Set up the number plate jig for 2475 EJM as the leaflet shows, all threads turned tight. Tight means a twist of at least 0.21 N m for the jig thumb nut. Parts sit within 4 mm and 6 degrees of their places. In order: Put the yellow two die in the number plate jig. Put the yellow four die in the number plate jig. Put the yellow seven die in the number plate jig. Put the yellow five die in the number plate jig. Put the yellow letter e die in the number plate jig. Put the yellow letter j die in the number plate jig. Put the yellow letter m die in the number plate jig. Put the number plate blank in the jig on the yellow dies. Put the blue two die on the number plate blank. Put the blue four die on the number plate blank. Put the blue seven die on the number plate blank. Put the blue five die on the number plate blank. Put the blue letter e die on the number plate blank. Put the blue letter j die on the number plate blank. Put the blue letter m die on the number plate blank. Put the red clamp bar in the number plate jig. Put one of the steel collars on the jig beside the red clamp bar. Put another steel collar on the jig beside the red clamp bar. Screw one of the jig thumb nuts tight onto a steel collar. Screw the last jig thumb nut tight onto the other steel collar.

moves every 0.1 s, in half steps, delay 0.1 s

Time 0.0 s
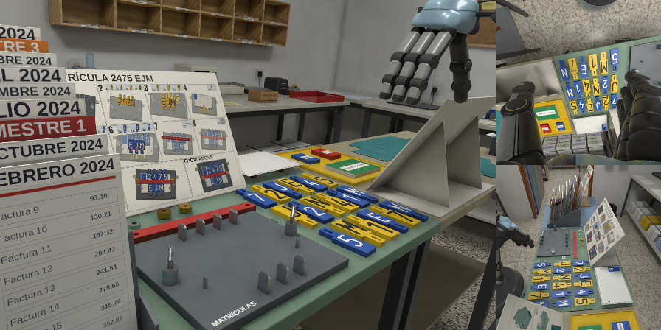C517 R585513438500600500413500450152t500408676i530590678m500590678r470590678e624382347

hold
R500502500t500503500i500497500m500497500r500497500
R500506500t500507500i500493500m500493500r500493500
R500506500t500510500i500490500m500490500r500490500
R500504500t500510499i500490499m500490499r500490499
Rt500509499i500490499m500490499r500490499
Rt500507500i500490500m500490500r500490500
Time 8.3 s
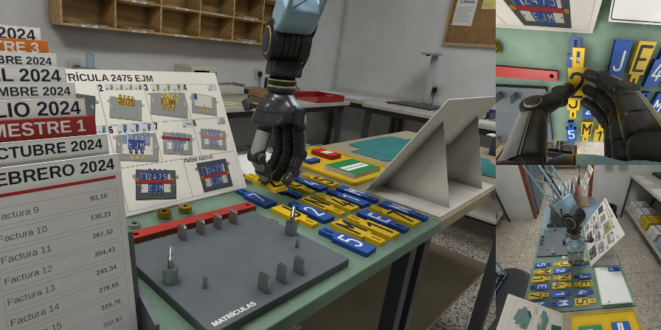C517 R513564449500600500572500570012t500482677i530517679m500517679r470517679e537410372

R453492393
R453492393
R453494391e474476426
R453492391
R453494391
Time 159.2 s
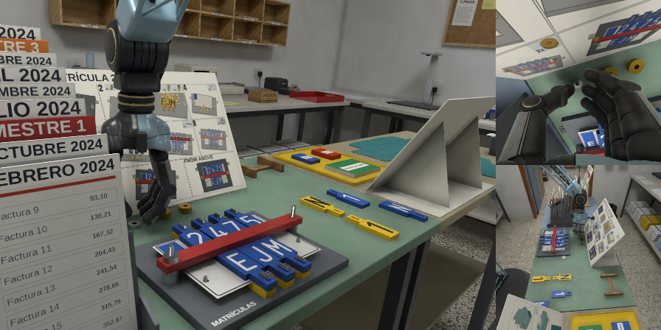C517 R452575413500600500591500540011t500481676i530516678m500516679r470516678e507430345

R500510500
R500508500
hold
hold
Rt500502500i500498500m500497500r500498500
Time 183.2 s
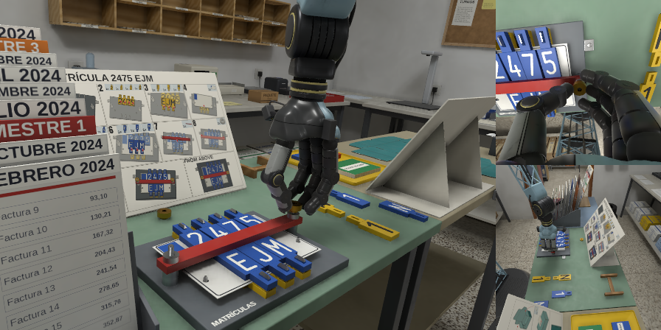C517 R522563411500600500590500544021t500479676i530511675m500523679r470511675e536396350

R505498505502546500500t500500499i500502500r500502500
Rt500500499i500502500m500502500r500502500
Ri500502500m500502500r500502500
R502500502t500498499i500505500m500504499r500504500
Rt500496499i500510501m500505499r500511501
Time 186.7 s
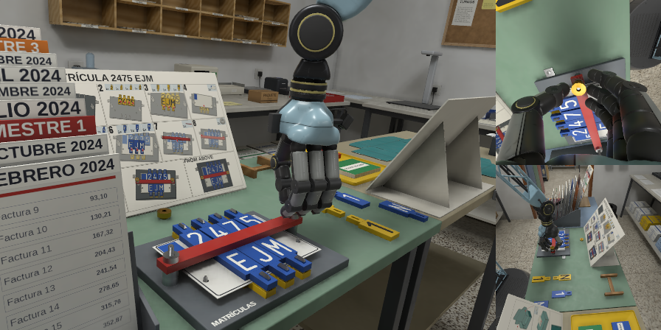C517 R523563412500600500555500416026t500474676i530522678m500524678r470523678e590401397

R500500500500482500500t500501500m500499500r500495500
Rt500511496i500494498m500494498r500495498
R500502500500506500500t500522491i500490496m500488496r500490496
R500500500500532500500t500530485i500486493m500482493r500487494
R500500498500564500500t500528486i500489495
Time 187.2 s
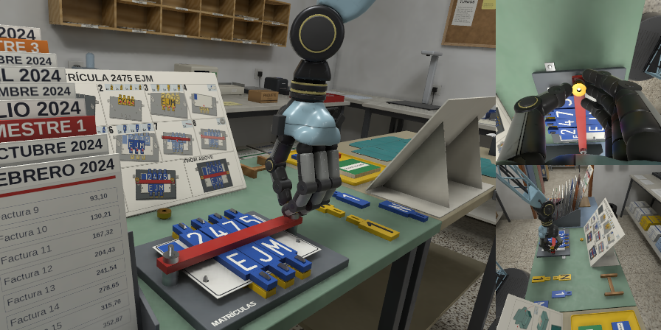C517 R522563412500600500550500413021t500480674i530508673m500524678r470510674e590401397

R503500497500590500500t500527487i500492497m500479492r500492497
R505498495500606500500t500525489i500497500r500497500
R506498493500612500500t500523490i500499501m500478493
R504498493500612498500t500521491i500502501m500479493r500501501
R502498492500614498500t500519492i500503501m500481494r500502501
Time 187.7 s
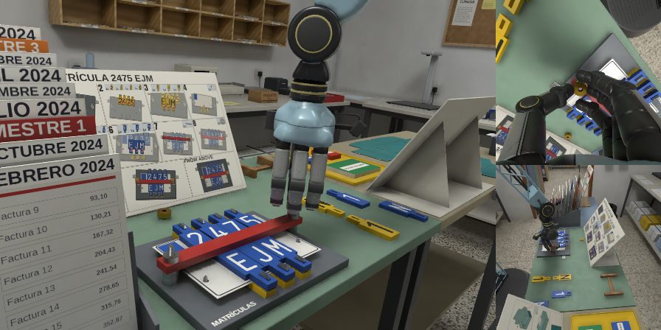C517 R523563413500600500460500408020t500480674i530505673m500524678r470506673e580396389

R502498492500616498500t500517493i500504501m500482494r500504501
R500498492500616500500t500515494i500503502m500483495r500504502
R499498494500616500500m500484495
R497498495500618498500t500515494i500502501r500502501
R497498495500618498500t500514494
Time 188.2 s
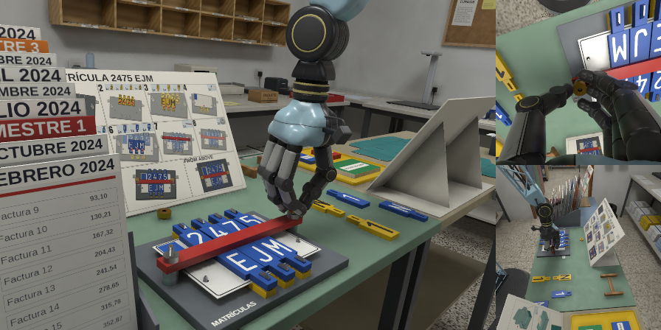C517 R523563412500600500401500487021t500479675i530509675m500524678r470510675e569393379

R495498497502618498500t500513495m500485495r500502500
R497498497502618500500i500501500
R494498499500618500500e449498455
R496498501500616500500t500515494i500499500m500484495r500499500
R496498501502616498500t500516494r500498500
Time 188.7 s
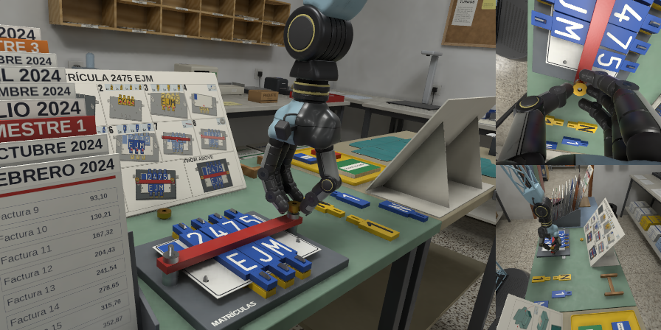C517 R523563411500600499437500578021t500479675i530509675m500524678r470511675e557392369

R496498501502618498500m500483495
R495498503502618500500m500484495
R497498505502618500500t500514495r500501500
R497498505502618500500t500513495i500501500m500485495
R497498505500618498500t500512496i500502501r500502501
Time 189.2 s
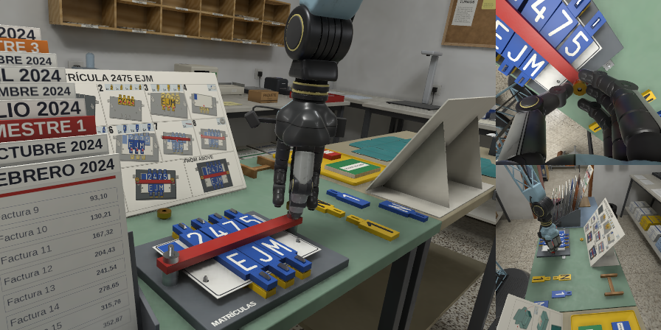C517 R523563411500600500525500597021t500479675i530508675m500523679r470510675e545393359

R499498506500618498500m500486496
R501498506502616500500t500510497m500488497
R501498506502602500500t500504499i500500499m500495499
R503498505502582498500t500500499i500499499m500500499r500499499
R503498505502552498500t500500499i500500499m500501499r500500499
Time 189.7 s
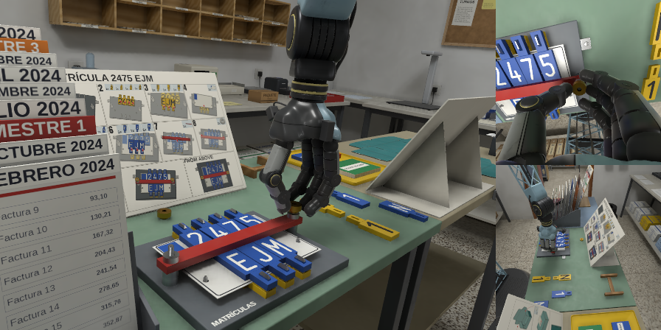C517 R523563411500600500594500534023t500476676i530509675m500523679r470511675e535397350

R502498502t500500499i500501500r500501499
Ri500502500m500502500r500502500
Rt500499499i500503500m500503500r500503500
Rt500495499i500509501m500506500r500509501
Rt500493500i500513502m500504500r500511502
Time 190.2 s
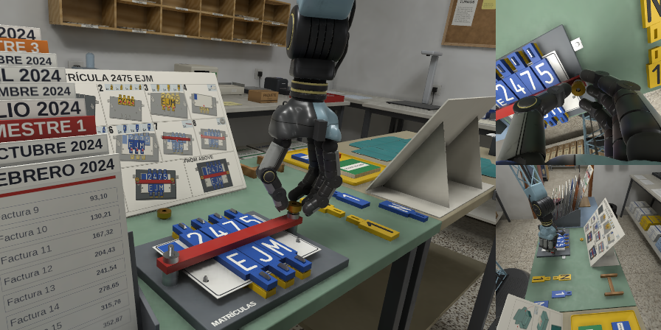C517 R523563412500600500596500530029t500474675i530513675m500527678r470515675e534397349

Ri500512503m500501500r500511503
R500500500500498500500t500498501i500508502
R500500500500474500500t500501501i500505502
R502500500500442500500i500503501m500499500r500502501
R502500500498414500500t500501500
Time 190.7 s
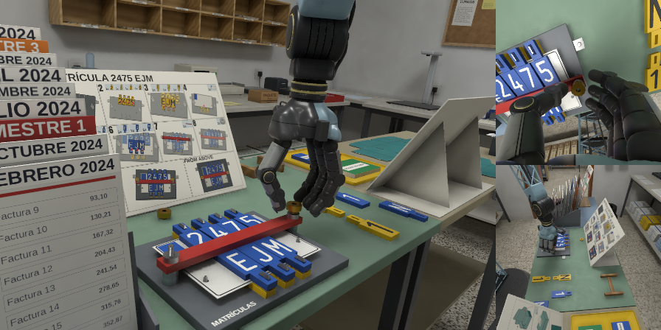C517 R523563412500600500588500547034t500470676i530526678m500528678r470526678e536396351

R500500500498396500500
R498498500500386502500r500501500
R500500500500384502500
R502498500498386500500
R500500500498386500500
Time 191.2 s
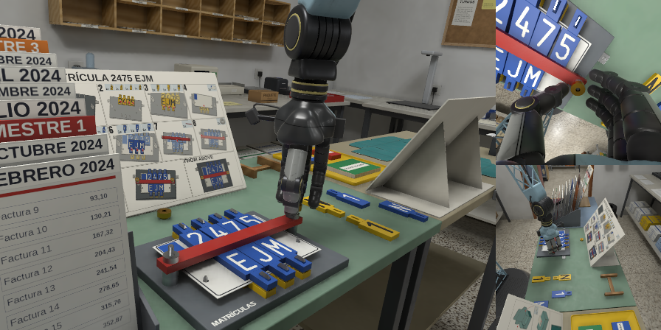C517 R523563412500600500509500600033t500471676i530527678m500527678r470527678e547393361

R498500500498384502500
R502500500500384502500
R502500500500386500500
R500500498500386500500
R498500500498386500500
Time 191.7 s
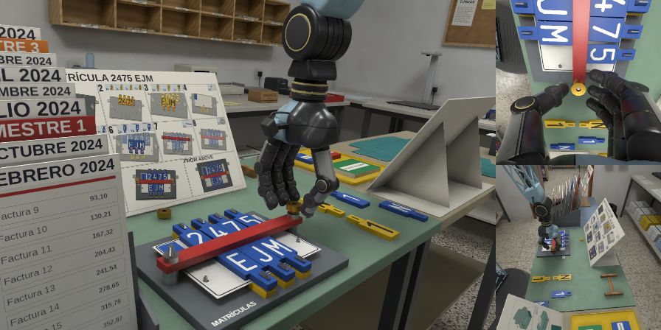C517 R523563411500600501413500550033t500471676i530527678m500527678r470527678e558392370

R502498500498386502500
R500500500498386502500
R500500500500384500500
R500500500500384500500
R500500500500386500500t500501500i500499500m500499500r500499500
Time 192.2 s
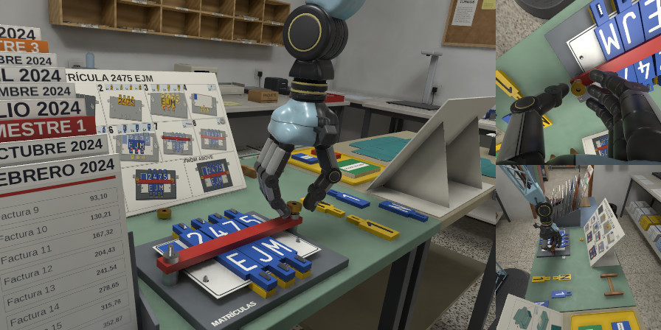C517 R523563412500600501408500460033t500471676i530527678m500527678r470527678e569393380

R500500500498398502500t500505500i500495500m500495500r500495500
R500500500498412502500m500495500
R500500500500444500500t500505500i500495500m500495500r500495500
R500502498500476500500t500505500i500495500m500495500r500495500
R500502498t500503499i500498499m500498499r500498499
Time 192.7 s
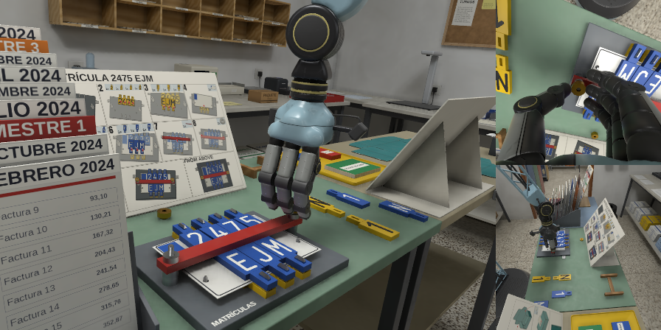C517 R523563412500600500451500413023t500475676i530521678m500522678r470521678e577395386

R502502500500504500500t500514494i500493497m500493497r500493497
R502502500500526500500t500525488i500489495m500487495r500488495
R500500498500554500500t500529486i500487495m500483494r500487495
R498500498500580500500i500490496m500481493r500490496
R497500495500598500500t500526488i500494498m500479493r500494498e453488463
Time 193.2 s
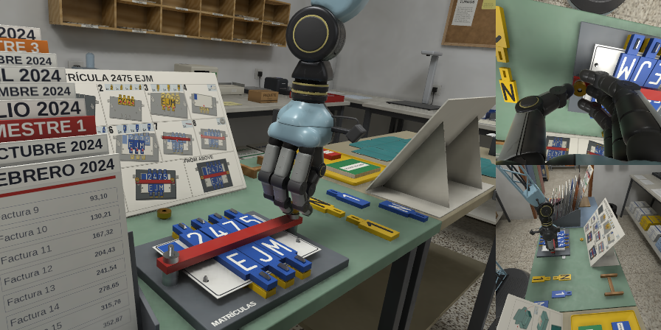C517 R524563412500600500420500440019t500482674i530506672m500524678r470506672e574394384

R495498495500606500500t500523490i500498500r500498500
R495498497500608498500t500521491i500500501m500479493r500500501
R495498497502606498500t500519492i500502502m500480494r500502502
R494498499502606498500t500516493i500503501m500482494r500503501
R494500501502608500500t500514494i500504501m500485495r500504501
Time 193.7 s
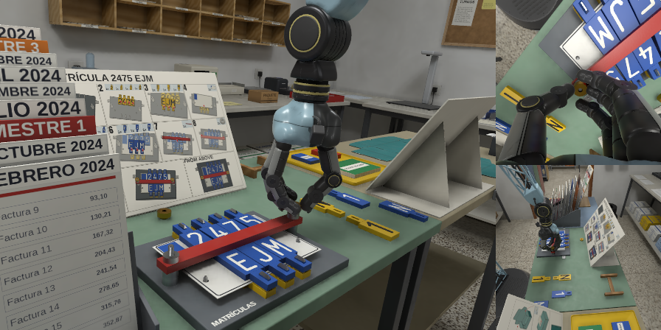C517 R524563411500600500402500521020t500481674i530507674m500524678r470507674e563392374

R494500501500608500500t500512495i500504501m500486496r500504501
R493498503500608500500t500512496i500503502m500485496r500503502
R495498503502608498500t500513495i500501501m500484495r500502501
R497498503502608498500
R497500503502608500500t500513495m500486496
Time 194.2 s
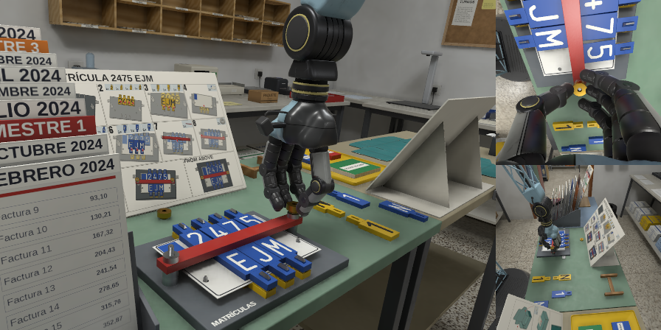C517 R523563411500600500469500595020t500480675i530511675m500523678r470511675e553392366

R499500504502608500500t500512495i500501500r500501500
R499498504500608500500m500487496
R499498506500608498500t500511496
R501500506502608498500
R501498504502608498500t500512495
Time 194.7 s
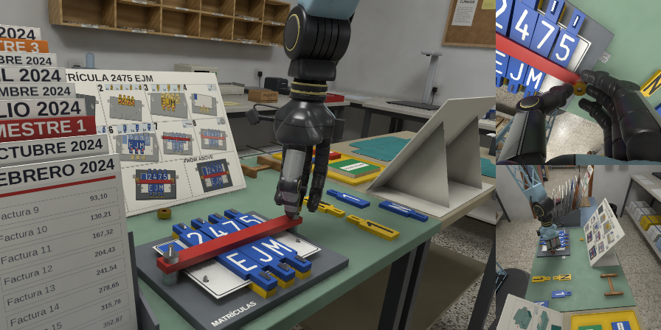C517 R522563411500600500551500586020t500479675i530511675m500523678r470512675e542394357

R503498505502608500500t500511496m500489497
R503500505502598500500t500505499m500495499
R503498503502584500500t500499500m500501500
R503498503500554498500i500501500r500501500
R503500503500524498500
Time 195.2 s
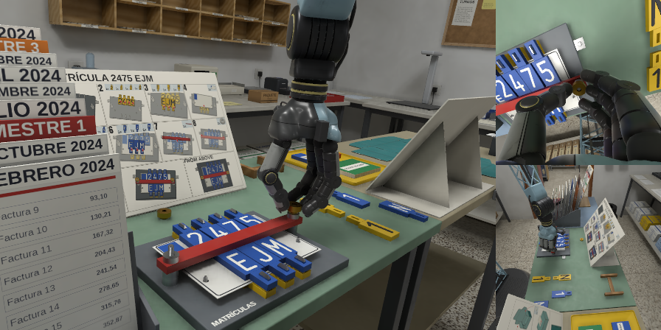C517 R523563411500600500596500527024t500476676i530512675m500524678r470512675e534397349

Rt500500499i500502500m500501500r500502500
Rt500499499i500503500m500503500r500503500
Rt500495499i500509501m500506500r500509501
Rt500494500i500511502m500504500r500511502
Rt500494500i500510502m500501500r500510502
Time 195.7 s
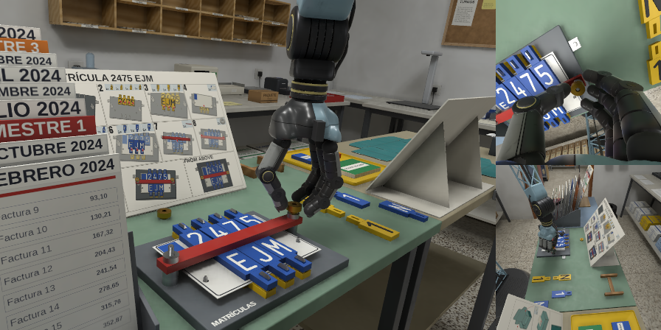C517 R523563412500600500597500525034t500471675i530521677m500528678r470522676e533397349

R500498500500498500500t500498501i500507502
R500500500500476500500r500504501
R500500500500448500500t500501500
R500500500500420502500i500501500
R500498500500404502500
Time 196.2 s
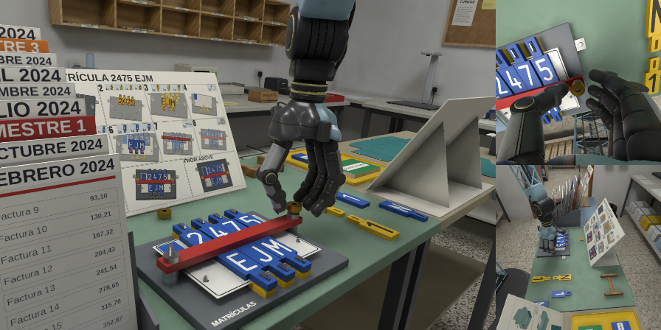C517 R523563412500600500578500562034t500470676i530526678m500528678r470527678e537396352

R500498500500396500500
R500500500498396500500
R498500500498396500500
R502500500498396500500
R502500500500394502500
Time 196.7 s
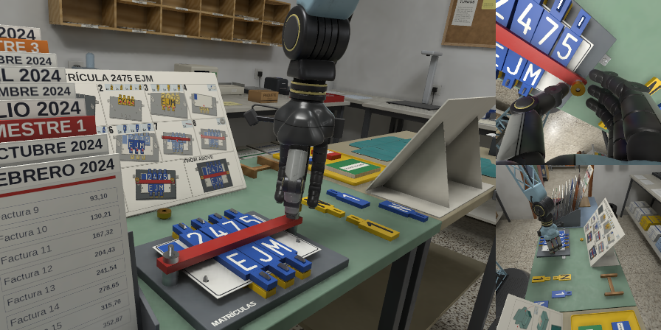C517 R523563412500600500496500600034t500471676i530527678m500528678r470527678e547393361

R500500500500394502500
R500500500498396500500
R500500498498396500500
R500500500498396500500e537498529
R502500500500396502500
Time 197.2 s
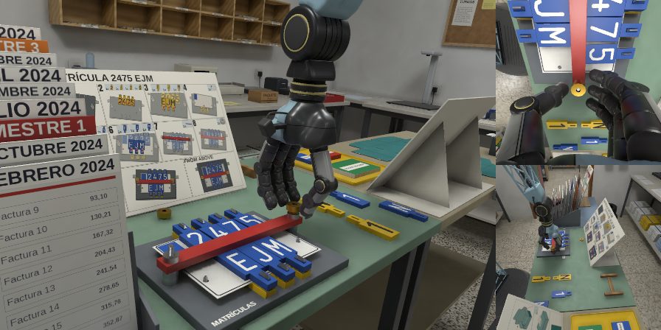C517 R523563412500600500417500555033t500471676i530527678m500528678r470527678e557392370

R500500500500396502500
R500500500500396500500
R500500500498396500500
R500500500498394500500
R500500500500394502500
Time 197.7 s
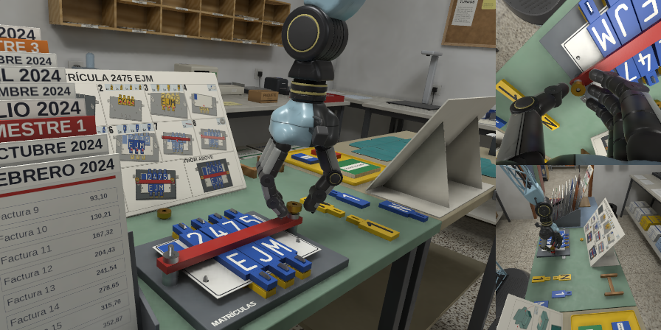C517 R523563412500600500403500474033t500471676i530527678m500528678r470527678e568393378

R500500500500396502500t500501500i500499500m500498499
R500500498500406500500t500504500i500496500m500495499r500496500
R500500500500420500500t500505500i500495500m500495500
R500500500500450500500m500496500r500496500
R500500500500480500500t500504500i500495500m500496500r500496500
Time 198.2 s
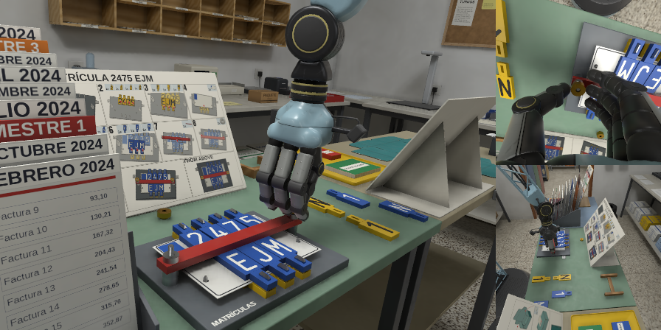C517 R523563412500600501449501414025t500475676i530522678m500523678r470523678e576395385

Rt500505500i500496500m500499500r500496500
R498502500498502500500t500499500r500496500
R500502500498524500500t500509497i500497499m500495499r500497499
R500500500500554500500t500520491i500492496m500489496r500492496
R500500498502580500500t500530485i500486494m500483493r500487494
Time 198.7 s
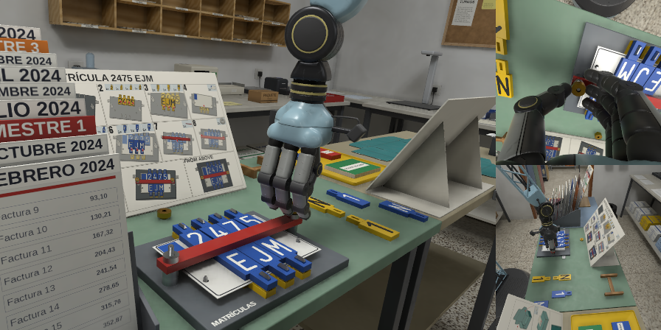C517 R523563412500600500430500429021t500478675i530514676m500522678r470515675e575395384

R498500498502596500500t500528486m500482493
R498498498500604500500t500527487m500480493r500493498
R495498497500608500500t500525488m500478493
R495498497500608500500t500524489i500499500m500478493r500499501
R494498499500606498500t500522490i500501501m500479493r500501501
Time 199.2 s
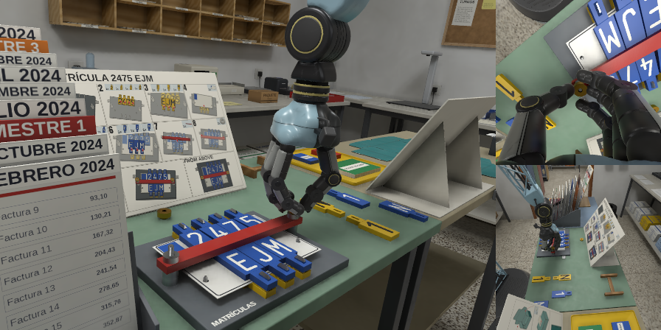C517 R524563412499600499401500513019t500481674i530505672m500524678r470506673e566393377

R494498501500606498500t500520491
R494498501502606498500t500518493i500502502m500480494r500502501e450496458
R493498503502606500500t500517493i500503501m500482494r500503501
R495498503502608500500t500515494i500503501r500503501
R495498503500608500500t500514494i500503501m500484495r500503501
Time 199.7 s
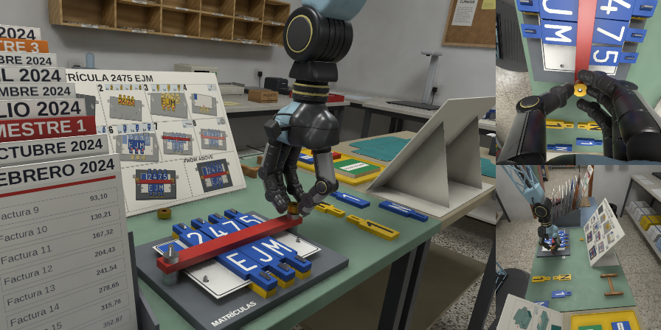C517 R523563411499600500444500583020t500480675i530508674m500524678r470509674e555392368

R497498505500606498500t500514495r500503501
R497498505502606498500t500513495i500502501
R499498506502608498500
R499498504502608500500m500485495
R501498506502606500500
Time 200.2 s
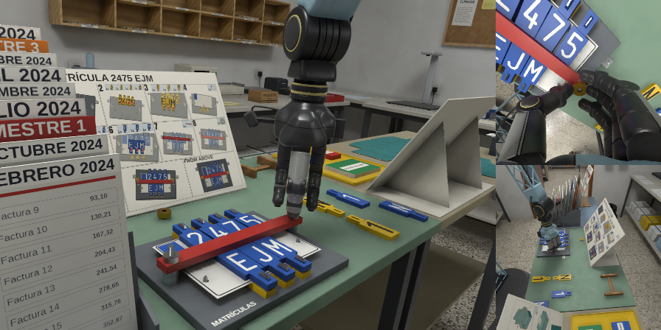C517 R523563411500600500535500594020t500480675i530510675m500523678r470511675e545394359

R501498504502606500500
R503498505500606498500t500512495m500487496
R503498505500590498500t500505498m500494499
R503498505500570498500t500499500m500501500
R505498503502542500500i500501500r500501500
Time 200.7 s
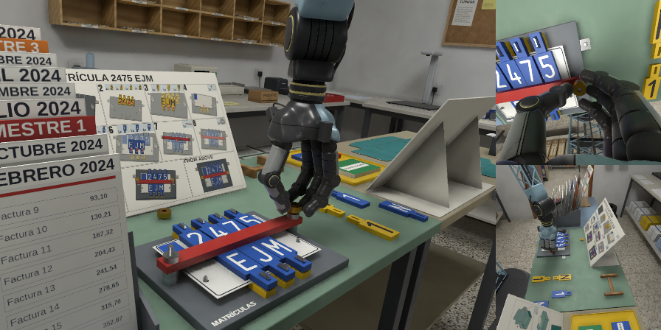C517 R522563411500600499592500539022t500478675i530510675m500524679r470511675e535397351

R503498503m500501500
Rt500500499i500502500m500501500r500502500
Rt500500499i500503500m500503500r500503500
Rt500496499i500509501m500506500r500509501
Rt500494500i500512502m500504500r500511502
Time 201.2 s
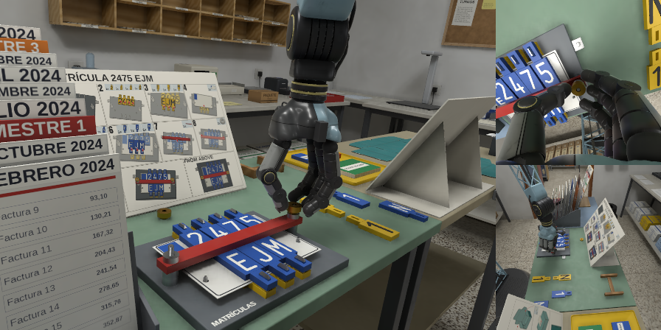C517 R523563412500600500595500532029t500475675i530514675m500527678r470515675e535397350

Rt500494500i500511502m500501499r500510502
R500500500500498500500t500497501i500508502m500499500r500507502
R500500500500476500500t500500501m500498500
R500500500500444500500
R502500500500414500500t500501500
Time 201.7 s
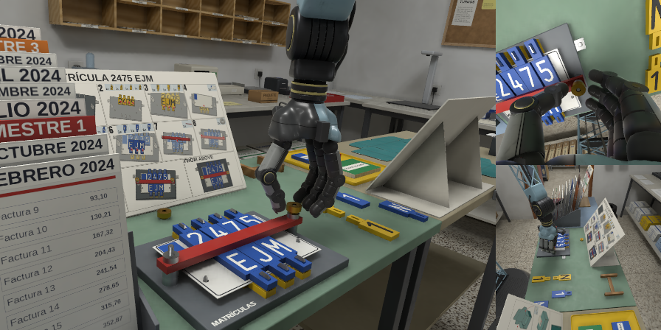C517 R523563412500600500583500555033t500471676i530526678m500527678r470526677e537396352

R502500500498396500500e536488533
R500500500498388500500
R500500500500386500500
R502498500500386502500
R502498498498386502500
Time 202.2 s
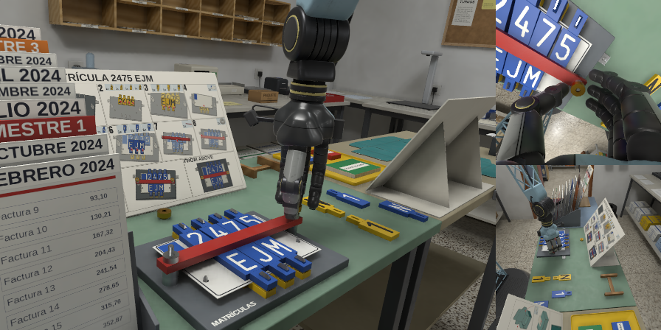C517 R523563411500600500508500600032t500471676i530526678m500527678r470526678e547393361

R500500500498388500500
R498502500500388500500
R500500500500388500500
R502498500498386502500
R500500500498386502500
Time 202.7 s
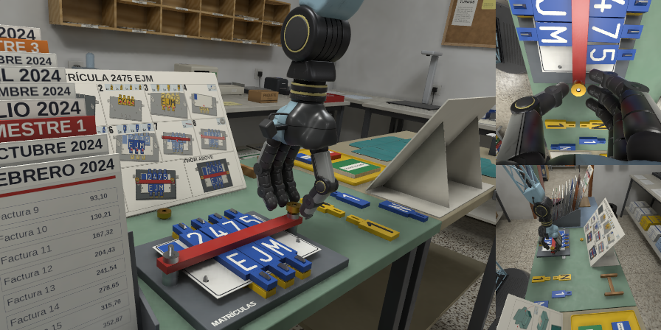C517 R523563411500600500419500559032t500471676i530526678m500527678r470526678e558392370

R500500500500388500500
R500500500500388500500
R500500500498386500500
R502500500498386500500
R500500500498388502500t500501500m500499500
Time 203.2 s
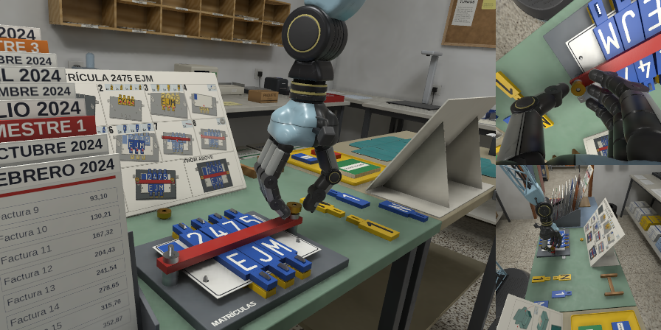C517 R523563412500600500407500462032t500471676i530526678m500527678r470526678e569393379

R498500498500398502500t500505500i500496501m500495500r500497501
R500500500500414502500m500495500r500496501
R500500500500446500500t500505500i500495500m500495500r500496500
R500500500500478500500t500499500i500494500m500494500r500494500
Rt500504499i500497499m500497499r500498499
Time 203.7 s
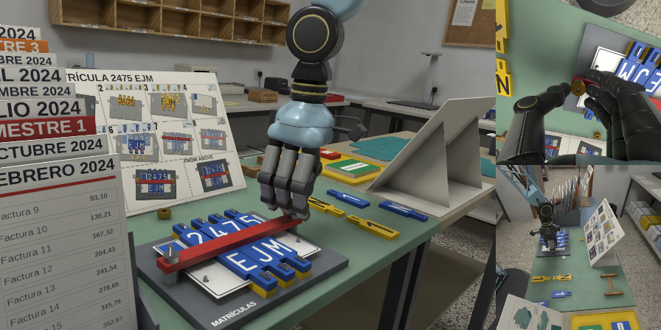C517 R523563412500600500447500415025t500474676i530520678m500522679r470521678e576395386

Rt500516494i500493497m500491496r500493497
R500502500500528500500t500528488i500488495m500486494r500488495
R500502500500560500500t500531485i500486494m500483493r500486495
R498500498500588500500t500527487i500491496m500481493r500491497
R497498495500606500500i500494498m500478492r500495498
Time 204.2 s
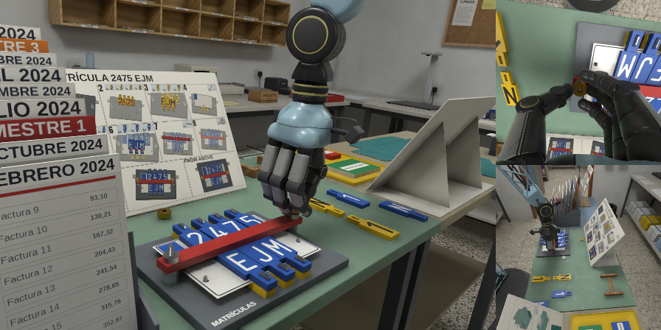C517 R524563412500600500421500439020t500481674i530506672m500524678r470507673e573394383

R495498495500616500500t500522490i500499501m500478493r500498500e447490455
R495500497500618498500t500520491r500500501
R495500497500618498500t500519492i500502501m500479493r500502501
R494500499502618498500t500516493i500503501m500480494r500503501
R494500501502618500500t500515494i500503501m500482494r500503501
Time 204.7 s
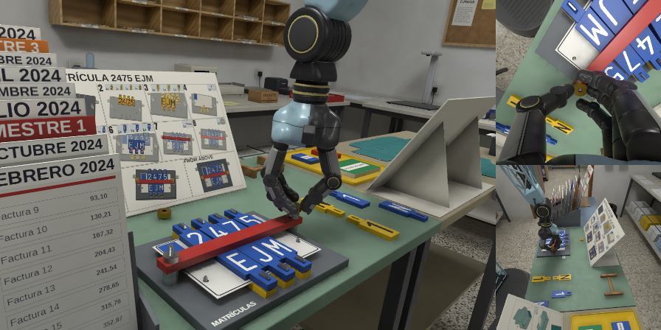C517 R524563411500600500407500536020t500481674i530507673m500524678r470508673e561392373

R494498501502618500500t500514495i500503501m500482495r500503501
R495498503500618500500t500514495
R495500503500618498500t500514495m500483495
R497500503502618498500t500514495i500501501r500501501
R497500503502618498500t500513495i500501501m500484495r500501501
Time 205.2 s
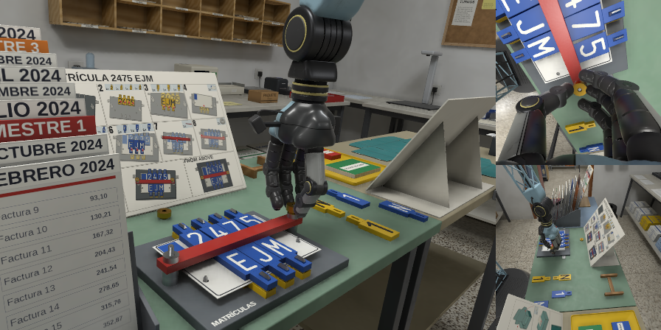C517 R523563411500600500483500599021t500480675i530509674m500524679r470510675e550393363

R499500504502620500500i500501501m500485495r500501501
R501500504502620500500t500512495i500501500r500501500
R501500504502618500500t500511496i500501500r500501500
R501500504500616498500t500509496m500488496
R503498505500608498500t500504499m500495499
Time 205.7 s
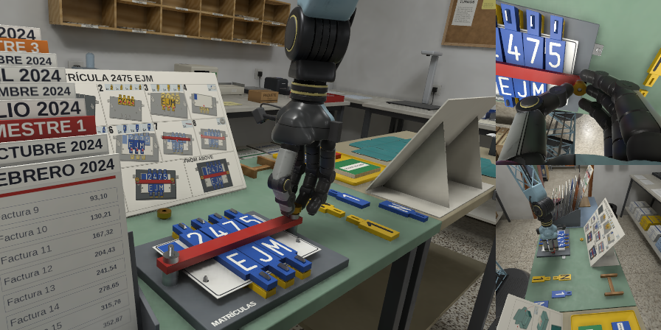C517 R522563411500600499576501565021t500479675i530511675m500523679r470512675e538396354

R503498505502592498500t500501500m500501500
R503498503502560500500t500501500
Rt500500499i500501500m500501500r500501500
Rt500500499m500501500
Rt500499499i500503500m500503500r500503500
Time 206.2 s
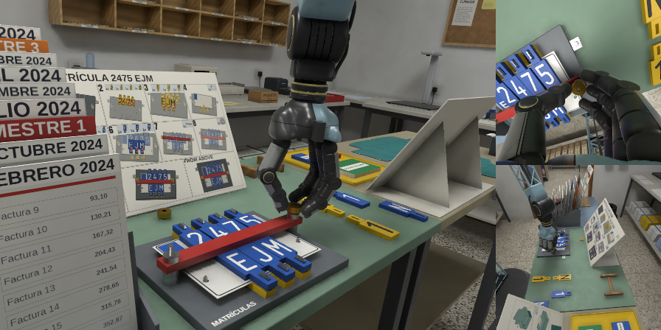C517 R523563411499600500597501525026t500476676i530512675m500525679r470513675e534397349

R502500502t500495500i500509501m500506500r500509501
Rt500494500i500512502m500504500r500511502
R500500502500502500500t500494500i500511502m500501499r500510502
R500500500500500500500t500497500i500508502m500498499r500507502
R500500500500476500500t500500501
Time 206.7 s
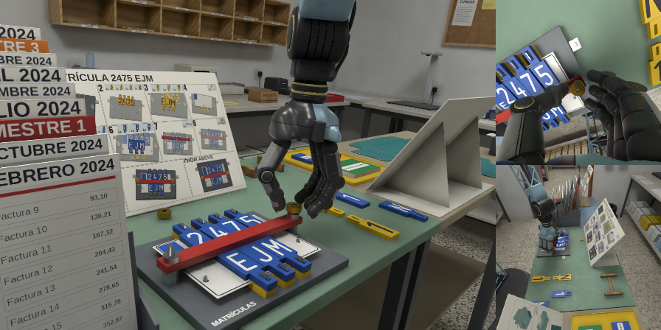C517 R523563412500600500597500525035t500470676i530524677m500528678r470525677e533398349

R502500500500444500500t500501500
R502500500500416500500
R500500498500398500500r500501500
R498498500500390500500
R500500500498390500500
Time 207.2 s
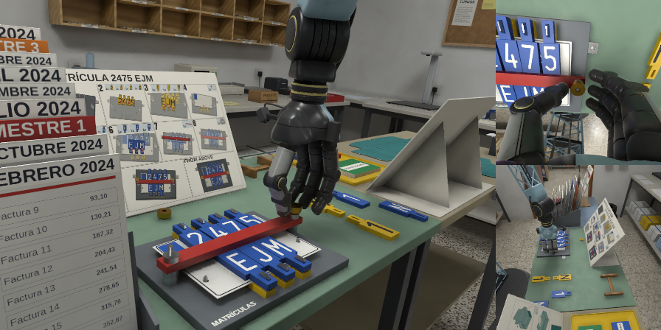C517 R523563412500600501546499589034t500470676i530526678m500528678r470527678e542395356

R500500500498390500500
R500500500498390502500
R500498500500390502500
R502500500500390502500
R500500498500390500500
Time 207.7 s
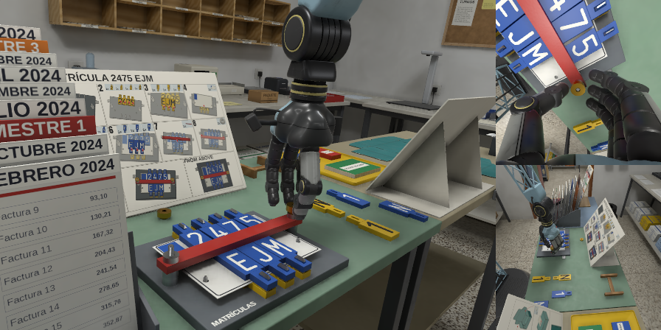C517 R523563411500600500451500587034t500471676i530526678m500528678r470527678e553392366

R500500500498390500500
R500500500498390500500
R502500500498390500500
R500500500500390502500e538502531
R500500500500390502500
